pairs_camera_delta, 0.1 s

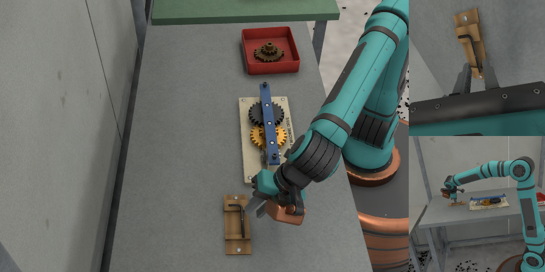R 119 175 1072, -47 60 65, 88 32 34, 22. Camera 971, -4 -68 -73

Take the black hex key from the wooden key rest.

position x=-2 y=+3 z=+3 grip=-8
